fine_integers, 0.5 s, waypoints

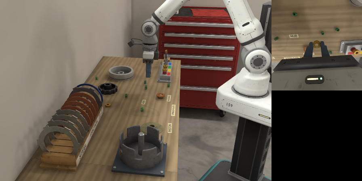R 292 -412 97, 1 0 -100, -85 -53 -1, 24. Base. Camera 1360 407 666, -69 -58 -44, -64 76 0
29170,-41168,9672,-27497,15160,-169,2384,0,0,0

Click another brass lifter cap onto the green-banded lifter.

10660,-46855,9662,-27540,15177,-110,0,-4,-2,0
